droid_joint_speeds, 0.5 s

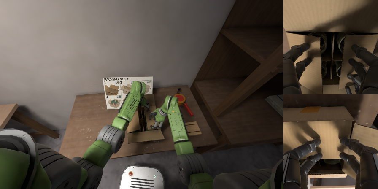R joints -10 -21 64 53 160 118 -40, 443 -49 140, -8 33 -94, -98 -21 1, 40, tips 18 -28 147, 18 28 147, -18 28 146, -18 -28 147. L joints -17 3 49 46 141 120 -102, 535 53 156, 1 -4 -100, 21 -98 4, 87, tips 18 51 147, 18 -52 147, -18 -52 147, -18 51 147. Torso joints 836. Base. Head 5 52. Camera 107 6 895, 61 5 -79, 9 -100 0

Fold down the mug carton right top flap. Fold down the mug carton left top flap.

[0.08, -0.31, 0.31, 0.21, -0.18, 0.32, -0.17, 0.69, 0.000, 0.000, 0.000, 0.000, 0.000, 0.000, 0.000, 0.000, 0.000, 0.000, 0.000, 0.000, -0.07, 0.14, -0.20, -0.11, 0.02, -0.17, 0.15, 0.35, 0.000, 0.000, 0.000, 0.000, 0.004, 0.000, 0.000, 0.003, -0.001, 0.000, 0.000, 0.000, 0.000, 0.000, 0.000, 0.000, 0.00, 0.00]
